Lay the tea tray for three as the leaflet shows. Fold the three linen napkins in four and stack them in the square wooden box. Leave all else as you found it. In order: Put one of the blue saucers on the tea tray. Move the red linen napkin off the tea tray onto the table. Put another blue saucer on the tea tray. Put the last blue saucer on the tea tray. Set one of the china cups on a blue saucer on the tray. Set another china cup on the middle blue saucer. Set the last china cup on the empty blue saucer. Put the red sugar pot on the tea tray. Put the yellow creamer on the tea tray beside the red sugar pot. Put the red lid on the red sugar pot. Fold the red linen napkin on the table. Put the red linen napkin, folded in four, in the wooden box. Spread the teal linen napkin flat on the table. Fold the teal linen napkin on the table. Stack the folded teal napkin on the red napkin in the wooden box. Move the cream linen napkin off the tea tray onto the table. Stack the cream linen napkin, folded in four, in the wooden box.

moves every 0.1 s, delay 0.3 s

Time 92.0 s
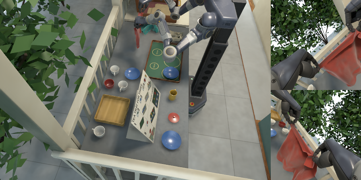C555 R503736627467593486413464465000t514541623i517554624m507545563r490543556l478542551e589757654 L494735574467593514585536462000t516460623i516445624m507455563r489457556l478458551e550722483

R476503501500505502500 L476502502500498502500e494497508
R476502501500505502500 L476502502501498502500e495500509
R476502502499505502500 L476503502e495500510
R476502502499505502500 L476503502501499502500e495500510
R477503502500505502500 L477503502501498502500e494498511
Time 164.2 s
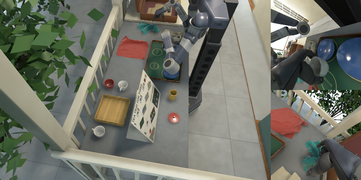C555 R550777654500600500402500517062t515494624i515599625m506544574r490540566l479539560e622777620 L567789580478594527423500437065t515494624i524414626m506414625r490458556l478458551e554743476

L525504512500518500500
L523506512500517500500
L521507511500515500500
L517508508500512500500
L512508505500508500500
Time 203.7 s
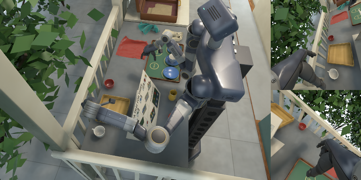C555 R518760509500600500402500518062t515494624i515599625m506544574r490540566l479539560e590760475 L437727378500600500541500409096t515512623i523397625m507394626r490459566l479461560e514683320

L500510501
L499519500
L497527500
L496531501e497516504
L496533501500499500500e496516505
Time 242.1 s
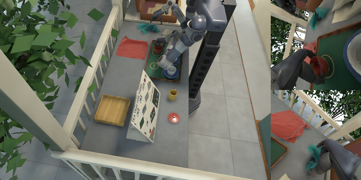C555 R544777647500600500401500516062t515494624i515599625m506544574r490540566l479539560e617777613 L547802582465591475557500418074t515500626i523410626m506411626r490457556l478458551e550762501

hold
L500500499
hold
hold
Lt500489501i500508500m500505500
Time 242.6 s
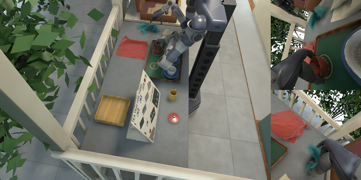C555 R544777647500600500401500516062t515494624i515599625m506544574r490540566l479539560e617777613 L547803582465591475557500418074t515500626i523410626m506411626r490457556l478458551e550762500

Lt500496500i500503500m500502500
Lt500501500i500499500m500499500
Lt500502500i500498500m500498500
Lt500503500i500497500m500496500
Lt500503500i500496500m500495500
L501500500t500507499i499491500m500485500r500502503l500502503
Lt500508498i500492500r500503504l500501503
Lt500508497i500492498m500491499r500502506l501502505
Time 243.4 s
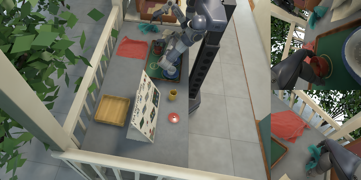C555 R544777647500600500401500516062t515494624i515599625m506544574r490540566l479539560e617777613 L547804582465591475557500418085t515506625i524405626m506406626r490457556l478458551e550762500

Lt500503499i500495499m500497499l501501502
Ll500500502
Lr500500502l501501503
Lr500500502
Lr500500502l501501503
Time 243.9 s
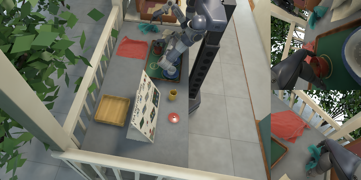C555 R544777647500600500401500516062t515494624i515599625m506544574r490540566l479539560e617777613 L547804582465591475557500418096t515513623i523396625m506394625r490460562l478460556e550762500

Lr500500502
L501499499
L501496499
L501491499
L502484500
L503478500
L503475499e496498507
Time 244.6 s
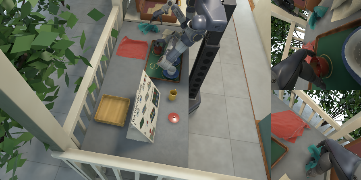C555 R544777647500600500401500516062t515494624i515599625m506544574r490540566l479539560e617777613 L547802582465591475557500418096t515512623i523394624m506394625r490460566l479461559e550762501

L503476499
L502482500
L502488500
L502494499
L501498499
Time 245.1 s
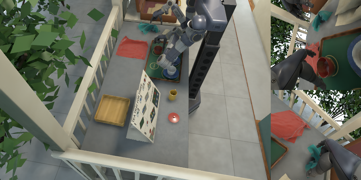C555 R544777647500600500401500516062t515494624i515599625m506544574r490540566l479539560e617777613 L548791582466591476557500418096t515512623i523394624m506394625r490460566l479461559e549762504

hold
hold
R502498503 L499496495
R504497508 L497491488
R507495514 L494486479500499500500
R509493518 L491482471501498499500t500499500i500501500m500501500
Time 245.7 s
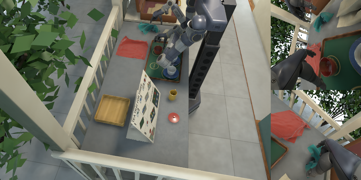C555 R545777648500600500401500516062t515494624i515599625m506544574r490540566l479539560e616778613 L548788581465591475557500418096t515512623i523394624m506394625r490460566l479461559e548761504

R510493519 L489483464503497498500
R509495518 L489487459504494497500t500498501i500501501m500502500e505483451
R508496515 L489492456505491495500e513480446
R507497513 L489496455506489494500t500498501i500502501m500503500e524477441
R507497513 L489498454507488494500m500502500e534472439
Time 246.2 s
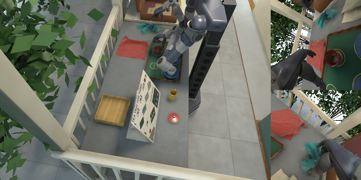C555 R548775656500600499401500516062t515494624i515599625m506544574r490540566l479539560e609778616 L543781567468592477561501420096t515512623i523395624m506394625r490460566l479461559e549755485

R507497513 L490498454508488494500t500498500i500503500m500503500
R507498513 L490498454508488494500t500495502i500503501
R507498512 L490497454507488494500t500498500i500502500m500502500
R507498512 L490497454507487494500
R506498513 L489498454508487494500t499500500i500502500m500502500
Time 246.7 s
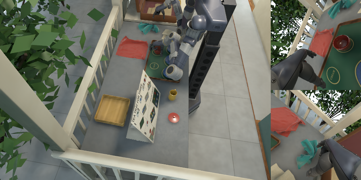C555 R552773664500600500401500516062t515494624i515599625m506544574r490540566l479539560e603777619 L536779540485598486577503437093t515507624i523399625m506398625r490460566l479461559e569739453

R506498513 L490499456508489495500t500495501m500503500
R506498511 L491498461507490495500t500499500i501500500m500501500
R505498508 L493498471505492496500t500495501i500501500m500502500
R503499506 L496498481503495498500t500502499m500501500
L499499491m500501500
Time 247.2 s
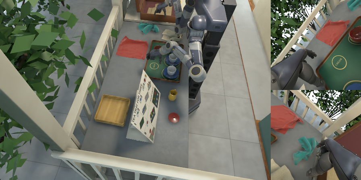C555 R556772671500600500401500516062t515494624i515599625m506544574r490540566l479539560e599777622 L531778517498600497590501455087t515503625i524401626m506401625r490460566l479461559e597717440

L500500498500499500500m500499500e500495498
Lt500501500e497497499
hold
hold
L502499500 B496504500
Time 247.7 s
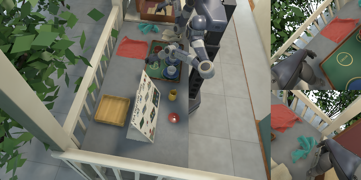C555 R556772672500600500401500516062t515494624i515599625m506544574r490540566l479539560e598776623 L529778512500600500592500460088t515505624i523402626m506401625r490460566l479461559e600712439

B488512499
B480522499
B473530499
B467537498
B463543498
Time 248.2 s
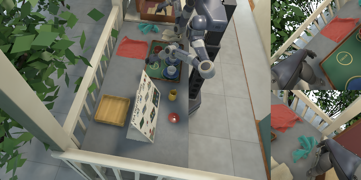C555 R560773668500600499401500517062t515494624i515599625m506544574r490540566l479539560e602776618 L533778508500600499592500460088t515505624i523402626m506401625r490460566l479461559e604712433

B460546498
B458547497
B458547497
B460545498
B464541498
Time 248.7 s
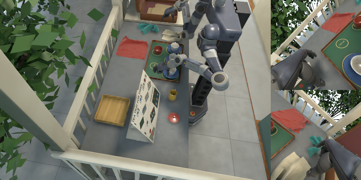C555 R576772644500600500401500517062t515494624i515599625m506544574r490540566l479539560e619776591 L548778483500600500591500459088t515505624i523402626m506401625r490460566l479461559e619712407

B469536498
B474529499
B481521499
B490512499
hold
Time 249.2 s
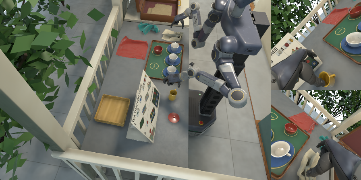C555 R593772618500600500402500518062t515494624i515599625m506544574r490540566l479539560e634776567 L563778458500600500591500458088t515505624i523402626m506401625r490460566l479461559e633712383

hold
hold
hold
hold
hold
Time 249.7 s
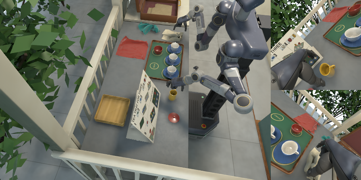C555 R595772614500600499402500518062t515494624i515599625m506544574r490540566l479539560e636776564 L565778454500600500591500458088t515505624i523402626m506401625r490460566l479461559e635712380

hold
hold
L501503501t500499500m500501500
L501508501500501500500t500498500i500502500m500503500
L502515500500502500500t500495501
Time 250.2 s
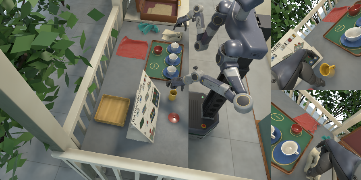C555 R596772614500600500402500518062t515494624i515599625m506544574r490540566l479539560e637776564 L566778453500600500591500458088t515505624i523402626m506401625r490460566l479461559e635712379

L502521500500503500500t500498500m500503500
L501522501500503500500t500496500m500502500
L501522501500503500500t500490501i500504501m500505500r500500498l500499498
L501520501t500498500i500501500m500502500r499500500l500499500
L501517500t500503499m500499500r500500501l500500501
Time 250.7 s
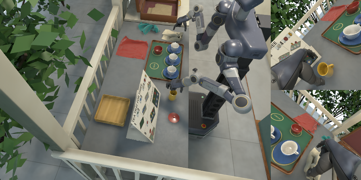C555 R596772614500600500402500518062t515494624i515599625m506544574r490540566l479539560e636776564 L566786454500600500589500455082t515501625i523404626m506404625r490460566l479461559e635717380

L501515499t500506499e500508502
L501514500e496504501
L501510501e494501500
L501506500e495498499
hold
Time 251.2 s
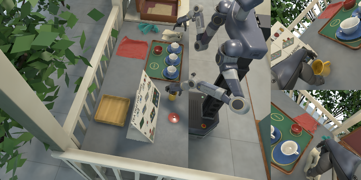C555 R596772614500600500402500518062t515494624i515599625m506544574r490540566l479539560e637776564 L566796454500600500588500453080t515501624i523405626m506405625r490460566l479461560e635723382

hold
hold
Lt500491500i500507500m500509500
Lt500488500i500510500m500512500
Lt500488500i500510500m500512500
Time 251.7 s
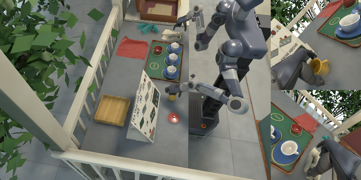C555 R596772614500600500402500518062t515494624i515599625m506544574r490540566l479539560e637776564 L566798454500600500588500453081t515501624i523405626m506405625r490460566l479461560e634722381

L501500501t500489500i500510500m500512500
Lt500489500i500510500m500512500
Lt500490500i500511500m500511500
Lt500499500i500501500m500500499
Lt500496499i500500499m500502499r500500499l500500499
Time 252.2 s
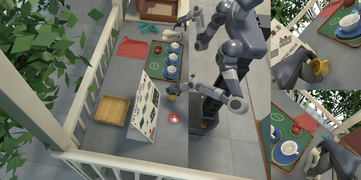C555 R596772614500600500402500518062t515494624i515599625m506544574r490540566l479539560e637776564 L566798454500600500588500453048t515485625i523420626m506423625r490460566l479461560e634722382

Lt501488498i500503499m500505498r500500497l500500497
Lt501484497i500507499m500508498l501500497
Lt501486498r500500497
Lt501484497i499510499m500511498r500500497l501499497
Lr500500497
L501499500t500483497m500511498r500500497l500500498
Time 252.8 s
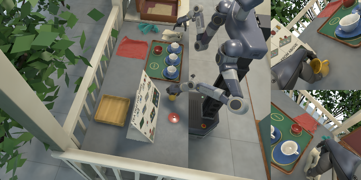C555 R596772614500600500402500518062t515494624i515599625m506544574r490540566l479539560e637776564 L566798454500600500588500453043t516482624i524424625m506424625r490460564l479461557e634722382

Lr500500497l500500498
L501498500
L501496500i499508498r500499497l500499498
L501492500
L501488500
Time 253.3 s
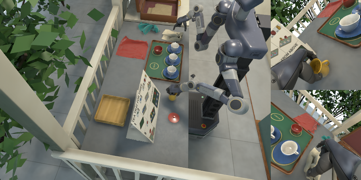C555 R596772614500600500402500518062t515494624i515599625m506544574r490540566l479539560e637776564 L566798454500600500588500453043t515483624i524425626m506425626r490460559l479460554e634722381

L501486500t501482497r499499499l500499499
L501484501
L501486501
L501490501r500498499
L501495500
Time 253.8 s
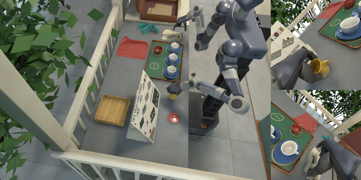C555 R596772614500600500402500518062t515494624i515599625m506544574r490540566l479539560e637776564 L566793454500600500588500453043t515483624i524425625m506425626r490459557l478459552e633717380

hold
hold
L499498505
L496497512500499500500
L493495521500498500500
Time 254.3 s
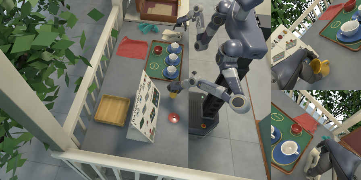C555 R596772614500600500402500518062t515494624i515599625m506544574r490540566l479539560e637776564 L566790454500600500588500453043t515483624i524425625m506425626r490457556l478459551e633715380

L491494529500497500500
L488492537500496500500
L485492542499495500500
L483493544499495501500
L482493543500495501500e448530535
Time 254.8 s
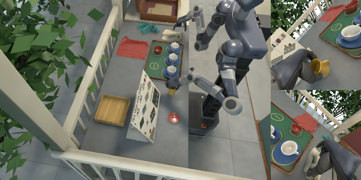C555 R596772614500600500402500518062t515494624i515599625m506544574r490540566l479539560e637776564 L561787467501600500590500457043t515483624i524425625m506425626r490457556l478459551e620729385

L481494541500495500500e451522538
L479496541500495500500e455517541
L477497540500495501500e458511542
L476497540500496501500e462506542
L476498539500496501500e466502542
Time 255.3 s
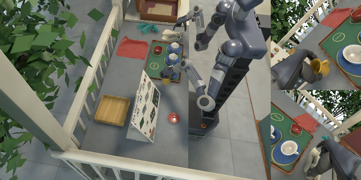C555 R595772614500600500402500518062t515494624i515599625m506544574r490540566l479539560e637776564 L552784488501600500594499466043t515483624i524425625m506425626r490457556l478459551e593745405

L478498539500495501500e470499541
L482499538501496501500e475498539
L487500536501497501500e480497537
L492501534500497501500e484497535
L496502533500497501500e487497534
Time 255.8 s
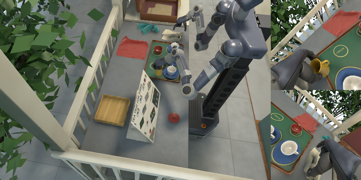C555 R595772614500600500402500518062t515494624i515599625m506544574r490540566l479539560e637776564 L538784512501600500597499475043t515483624i524425625m506425626r490457556l478459551e575746428

L499504533e490497533
L500505532501498500500e493497532
L501506527501497500500e496498528
L501508522e498499523
L500510515500499501500
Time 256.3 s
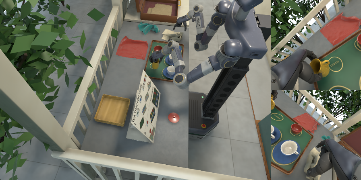C555 R596772614500600500402500518062t515494624i515599625m506544574r490540566l479539560e637776564 L536786530500600499598500479043t515483624i524425625m506425626r490457556l478459551e569744448

L500511509
L501509503
L501506500
hold
hold
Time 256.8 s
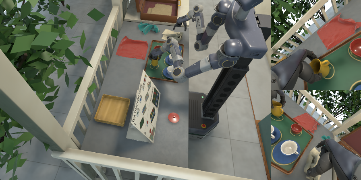C555 R596772614500600500402500518062t515494624i515599625m506544574r490540566l479539560e637776564 L536791539500600499598500482043t515483624i524425625m506425626r490457556l478459551e569745456

hold
hold
L501499498
hold
L501499498
hold
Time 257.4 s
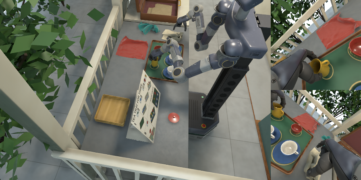C555 R596772614500600500402500518062t515494624i515599625m506544574r490540566l479539560e637776564 L536793539500600500598500482043t515483624i524425625m506425626r490457556l478459551e569745455

hold
Lt502482497i499507499m500511497
hold
L501500499
L501501499
L501504499
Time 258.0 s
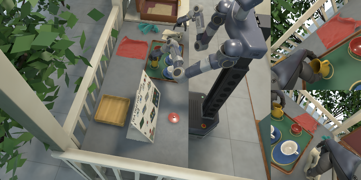C555 R596772614500600500402500518062t515494624i515599625m506544574r490540566l479539560e637776564 L536793539500600500598500482043t516483624i524425625m506425626r490457556l478459551e569745455

L501506499
L501506499
L501506499
L501504499
L501502499
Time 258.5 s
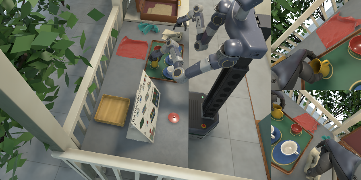C555 R596772614500600500402500518062t515494624i515599625m506544574r490540566l479539560e637776564 L536796539500600500598500482043t516483624i524425625m506425626r490457556l478459551e570746455

L501501498
hold
hold
Lt500486498i499506500m500508498
Lt500495500i500502500m500503500
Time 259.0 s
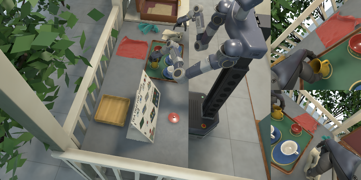C555 R596772614500600500402500518062t515494624i515599625m506544574r490540566l479539560e637776564 L536797539500600500598500482043t516483624i524425626m506425625r490457556l478459551e570747455

Lt500501500i500499500m500499500
Lt500502500i500498500m500498500
Lt500503500i500497500m500497500
L500500499t500504500i500496500m500496500
Lt499511500i500488500m500488500r500502503l500501502
L501499500t499512500i500487500m500486500r500501503l500502505
Lt499509500r500502506l500501504
Lr500501503
Ll501500502
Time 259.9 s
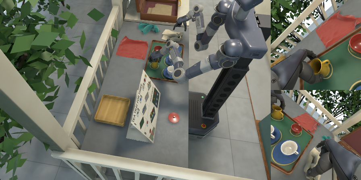C555 R596772614500600500402500518062t515494624i515599625m506544574r490540566l479539560e637776564 L536797539500600500598500482062t516492625i524415626m507415626r490458557l478459552e570747455

Lr500500502
hold
Lr500500502l500500502
Lr500500502
L501499499r500500502l500500502
L501496499r500500502
L501491499i499499500
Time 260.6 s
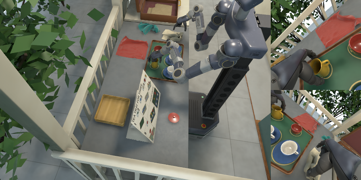C555 R596772614500600500402500518062t515494624i515599625m506544574r490540566l479539560e637776564 L536797539500600500598500482075t515499625i524408626m507408626r490459564l478460558e570747455

L500484499r500501501e494493500
L500479499t500501500i500499500m500499500e493490500
L501477499e494491501
L501478499e495492501
L501483500e496494501
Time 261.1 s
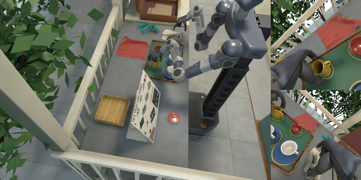C555 R596772614500600500402500518062t515494624i515599625m506544574r490540566l479539560e637776564 L536791539500600500598500482076t515499625i523408626m507408626r490460566l478460559e568745455

L501489499e497495501
L501495499
L501498499
hold
hold
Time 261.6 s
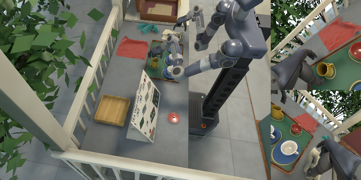C555 R596772614500600500402500518062t515494624i515599625m506544574r490540566l479539560e637776564 L536783539500600500598500482077t515500625i524407626m507407626r490460566l478460559e567742455

L503498494500499500500t500498500m500501500
L505497488t500494500i500503500m500503499r500500498l501500499
L508496478500497500500t500499500i499500500m500501500r500499500l500501500
L512494470500496500500t500494500i500504500m500503500r500500499l500500499
L515493463500495500500t500498500m500503500r500500501l500500501e508507471
L516492458500495500500i500501500m500502500e510506467
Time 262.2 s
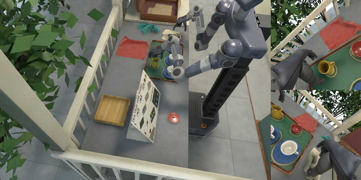C555 R596772614500600499402500518062t515494624i515599625m506544574r490540566l479539560e637776564 L539782532500600500599500485073t515497625i523409626m507409625r490460565l479461559e568743451

L517492456500494500500t500492500i500503500m500505500r500500499l501500499e513507466
L517493456500494499500t500497500i500504500m500505500r500500501l501500500e515507467
L515495456500494499500t500497500m500505500e518506466
L514498455499494500500t499497500i500504500m500505500r500500501l500500501e522506465
L514501454499494500500i500504500e526505465
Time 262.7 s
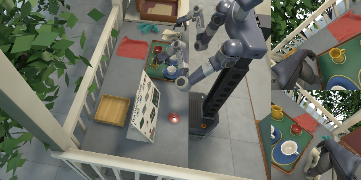C555 R596772614500600499402500518062t515494624i515599625m506544574r490540566l479539560e636776564 L546778511500600501600500495060t516490625i524413626m507414625r490460565l479461559e574747433

L513503454500493499500i500504500m500504500e530504464
L512504454500493499500t500501500i500501500m500501500e533501464
L512504455499494500500t501495499i500503499m500503499r500500499l500500499e535497464
L512504455499494500500t500498500i500503500m500503500r499500500l500501500e538494465
L512504455500494500500t500497500i500502500m500502500e542490466
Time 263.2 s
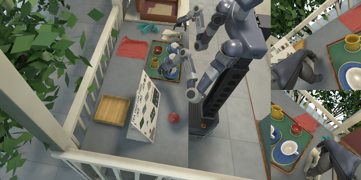C555 R596772614500600499402500518062t515494624i515599625m506544574r490540566l479539560e636776564 L552779486500600501600500507053t515487625i524419626m506420625r490460566l479461560e589750412

L512505455500494500500t500492499i500505500m500505499r500499498l500500499e545486467
L512505455499494499500t500499500i500501500m500501500r501500500l500499500e546483471
L510506457499494499500t500495500i500503500m500503500r500500499l500500499e546481475
L508508459500495500500t500501500i500502500m500500501r500500501l500500501e546479480
L507510461500496500500t500496500i500503500m500502500l501500500e544478484
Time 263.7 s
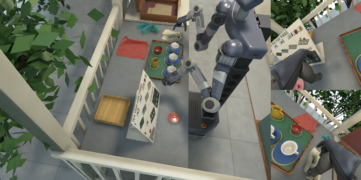C555 R596772614500600500402500518062t515494624i515599625m506544574r490540566l479539560e637776564 L558782461500600500598500518041t515480624i524424625m506425625r490460565l478461559e613743393

L506511462500496500500t500501500m500501500l501500501e536471485
L506511463500497500500e525460484
L505512463500497500500t500501500e517455485
L505512463500497500500e512455489
L506511463500496500500t500499500e510459493
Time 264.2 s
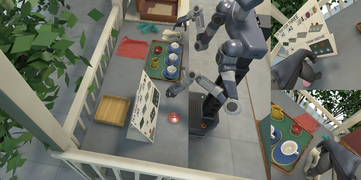C555 R596772614500600500402500518062t515494624i515599625m506544574r490540566l479539560e636776564 L561787439500600500597500526038t515480624i524426625m506426625r490460566l479461560e634728383

L506511463500496500500e506461495
L505511464500497500500e502465497
L505510468500497500500e507478499
L504508473e510490501
L503505480499498501500e507495500
